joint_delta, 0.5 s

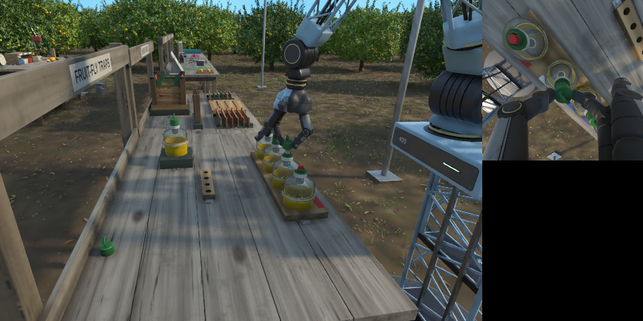R joints -20 22 -46 132 29 32 -8, 499 -168 182, 4 -3 -100, 76 -65 5, 25, tips 0 -24 175, 30 101 174, 0 25 177, -30 100 174. Torso joints 543. Base. Camera 758 779 518, -10 -92 -39, -100 10 1

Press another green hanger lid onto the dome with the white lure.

R575482576540575416378485t500530486i500506496m500453473r500500500 B500500500
